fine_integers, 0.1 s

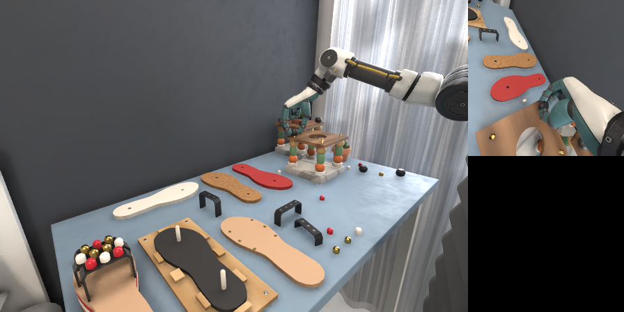R 524 -352 150, 0 0 -100, 94 34 0, 16, tips 15 33 123, 25 64 125, 5 64 124, -10 40 62, -21 40 56. Base. Camera 234 409 346, 55 -77 -33, -82 -57 -4
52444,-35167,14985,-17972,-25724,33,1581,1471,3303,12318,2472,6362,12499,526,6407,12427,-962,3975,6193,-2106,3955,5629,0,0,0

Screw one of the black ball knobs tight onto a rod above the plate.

52488,-35138,14936,-23562,-20707,16,106,1771,5503,11518,2172,4962,12099,526,5307,12027,-962,3975,5893,-2006,4055,5429,2,0,-5
